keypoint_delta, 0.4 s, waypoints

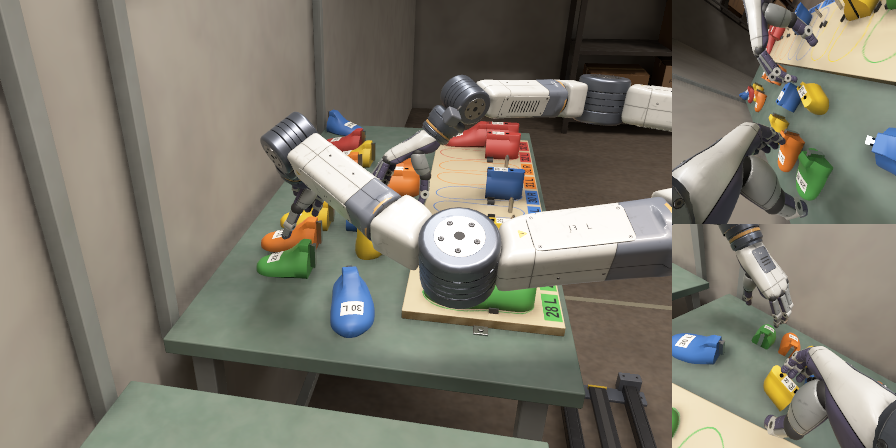R 114 474 1037, -6 98 -21, -97 -2 22, 65, tips 15 7 124, 21 87 125, 4 86 125, -13 87 122, -27 88 110. L -74 477 963, -30 94 15, -43 1 -91, 86, tips 15 4 124, 21 -97 126, 4 -98 126, -13 -98 122, -27 -98 106. Base. Camera 585, -1 45 89, 100 2 0

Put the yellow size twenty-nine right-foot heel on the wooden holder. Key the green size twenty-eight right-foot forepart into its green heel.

R462530526471499471486498529t500499500i500500500m500500500r500500500l499503499 L480532540512500473472501497t500500500i500500500m500500500r500500500l500500500 B500500500
